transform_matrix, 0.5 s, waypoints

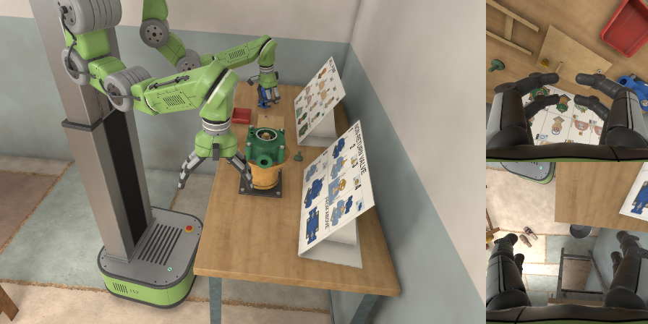R 445 -360 307, 0 -1 -100, 96 28 0, 126, tips 18 -82 142, 18 82 142, -18 82 142, -18 -82 142. L 465 366 155, 13 9 -99, -58 82 -1, 22, tips 19 19 131, 18 -19 131, -18 -18 130, -18 19 130. Base. Camera 619 -922 836, -15 77 -62, 97 23 5
right matrix: -0.276 0.961 -0.001 0.445 0.961 0.276 -0.010 -0.360 -0.010 -0.004 -1.000 0.307; gripper: 0.126; thumb: 0.018 -0.082 0.142; index: 0.018 0.082 0.142; middle: -0.018 0.082 0.142; ring: -0.018 -0.082 0.142
left matrix: -0.806 -0.577 0.134 0.465 -0.571 0.817 0.086 0.366 -0.159 -0.007 -0.987 0.155; gripper: 0.022; thumb: 0.019 0.019 0.131; index: 0.018 -0.019 0.131; middle: -0.018 -0.018 0.130; ring: -0.018 0.019 0.130
base: 0.000 0.000 0.000

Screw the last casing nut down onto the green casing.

right matrix: -0.276 0.961 -0.001 0.445 0.961 0.276 -0.011 -0.360 -0.010 -0.004 -1.000 0.307; thumb: 0.018 -0.083 0.141
left matrix: 0.077 -0.997 -0.002 0.437 -0.989 -0.077 0.124 0.433 -0.123 -0.007 -0.992 0.100
